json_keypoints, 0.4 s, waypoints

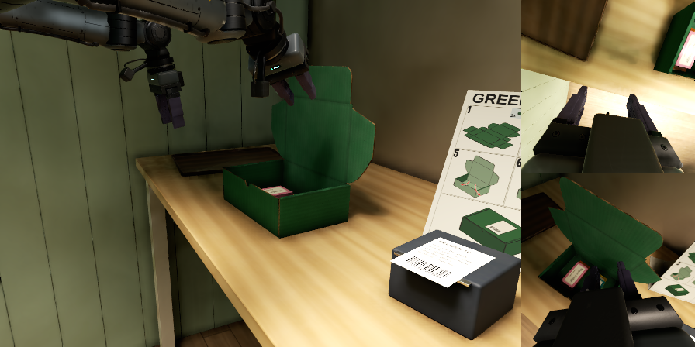R 427 -86 259, 70 32 -63, 61 -72 31, 34. L 270 251 176, 17 1 -99, 5 -100 0, 73. Base. Camera -12 -736 322, 46 85 -28, 88 -48 0
{"right": {"points": [342.3, -124.8, 335.0, 409.9, -66.2, 250.6, 443.2, -105.4, 267.4]}, "left": {"points": [249.4, 249.5, 294.1, 272.2, 204.1, 175.8, 267.1, 297.5, 175.9]}, "base": [0.0, 0.0, 0.000]}

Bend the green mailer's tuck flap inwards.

{"right": {"points": [343.4, -103.3, 351.5, 434.3, -58.8, 281.5, 461.0, -85.3, 320.3]}, "left": {"points": [249.3, 249.7, 293.9, 272.3, 204.3, 175.6, 267.2, 297.6, 175.7]}}
